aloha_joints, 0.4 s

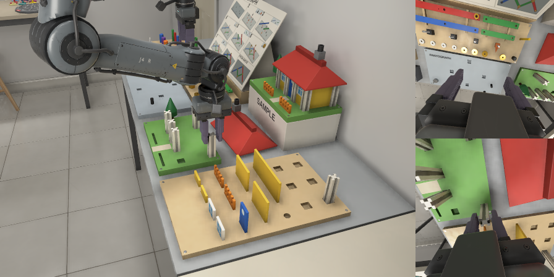R joints -21 8 -21 96 0 -73 -68, 255 -154 67, 0 0 -100, 100 0 0, 31. L joints -22 -1 5 117 6 -94 -11, 300 280 196, 0 0 -100, 0 -100 0, 94. Torso joints 686. Base. Camera 2 -941 611, 24 80 -55, 95 -30 -1
[-0.391, -0.026, 0.083, 2.035, 0.109, -1.644, -0.195, 1.00, -0.370, 0.148, -0.373, 1.673, 0.007, -1.280, -1.183, 0.33, 0.686, 0.000, 0.000, 0.000]

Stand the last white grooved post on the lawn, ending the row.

[-0.391, -0.026, 0.083, 2.035, 0.109, -1.644, -0.195, 1.00, -0.375, 0.151, -0.372, 1.692, 0.006, -1.293, -1.182, 0.33, 0.686, 0.000, 0.000, 0.000]
